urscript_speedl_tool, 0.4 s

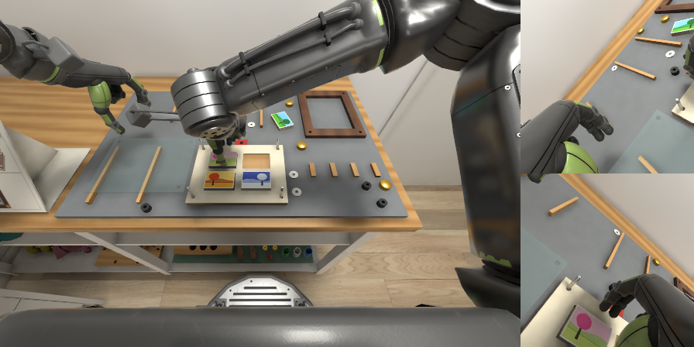R -83 346 317, 1 100 0, -2 0 100, 48, tips 15 15 124, 24 78 125, 7 79 125, -10 43 56, -22 42 51. L -274 274 347, 0 100 -1, -33 -1 -94, 58, tips 15 -10 124, 23 -83 126, 6 -83 125, -10 -40 66, -22 -39 59. Base. Head 0 54. Camera 409, 0 81 59, 100 0 0

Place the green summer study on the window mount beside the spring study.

speedl(in_tool([-0.188, 0.014, -0.075, 0.01, 0.00, -0.24]), a=5) # right
rq_move(123) # right
set_thumb([0.000, 0.003, 0.000]) # right
set_index([0.000, 0.003, 0.000]) # right
set_middle([0.000, 0.000, 0.000]) # right
set_ring([0.001, -0.006, 0.016]) # right
set_little([0.001, -0.006, 0.010]) # right
speedl(in_tool([0.130, -0.110, 0.026, -0.01, 0.00, 0.41]), a=5) # left
rq_move(100) # left
set_thumb([0.000, 0.000, 0.000]) # left
set_index([0.000, 0.000, 0.000]) # left
set_middle([0.000, 0.000, 0.000]) # left
set_ring([0.000, 0.000, 0.000]) # left
set_little([0.000, 0.000, 0.000]) # left
set_base([0.000, 0.000, 0.000])
set_head([0.00, 0.00])
